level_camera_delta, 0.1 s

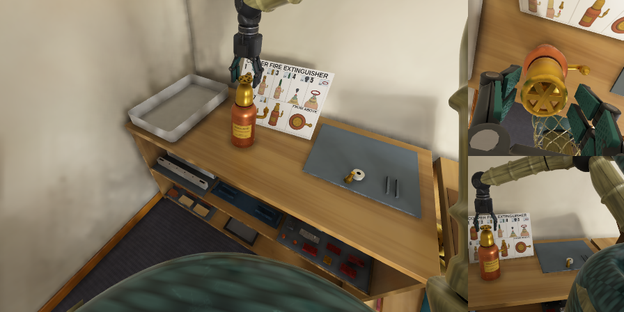R 44 350 697, 0 100 0, 88 0 -47, 74. Camera 656, 0 74 67, 100 0 0

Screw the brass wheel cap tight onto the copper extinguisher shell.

R499500499500450500500
